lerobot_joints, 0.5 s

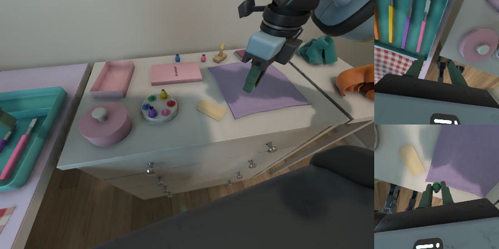R joints 134 57 -74 118 104 -107 38, 448 -265 915, 1 0 -100, 45 -89 0, 21. L joints 145 54 -81 113 -70 107 -117, 454 260 957, 1 0 -100, 0 -100 0, 60. Torso joints 252. Base. Head -18 55. Camera 229 -22 1140, 55 -18 -82, -31 -95 0
{"right_j1.pos": 133.8, "right_j2.pos": 56.8, "right_j3.pos": -73.8, "right_j4.pos": 118.1, "right_j5.pos": 104.5, "right_j6.pos": -107.3, "right_j7.pos": 37.5, "right_grip.pos": 19, "left_j1.pos": 145.2, "left_j2.pos": 54.3, "left_j3.pos": -81.0, "left_j4.pos": 113.2, "left_j5.pos": -70.0, "left_j6.pos": 107.5, "left_j7.pos": -116.9, "left_grip.pos": 55, "t1.pos": 251.6, "forward.pos": 0.0, "left.pos": 0.0, "turn_left.pos": 0.0, "pan.pos": -18.0, "tilt.pos": 55.0}

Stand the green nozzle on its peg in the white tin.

{"right_j1.pos": 137.9, "right_j2.pos": 39.4, "right_j3.pos": -80.4, "right_j4.pos": 106.9, "right_j5.pos": 103.5, "right_j6.pos": -102.9, "right_j7.pos": 39.7, "right_grip.pos": 17, "left_j1.pos": 145.7, "left_j2.pos": 54.4, "left_j3.pos": -81.5, "left_j4.pos": 113.3, "left_j5.pos": -69.9, "left_j6.pos": 107.1, "left_j7.pos": -117.0, "left_grip.pos": 55, "t1.pos": 251.9, "forward.pos": 0.0, "left.pos": 0.0, "turn_left.pos": 0.0, "pan.pos": -18.0, "tilt.pos": 55.0}
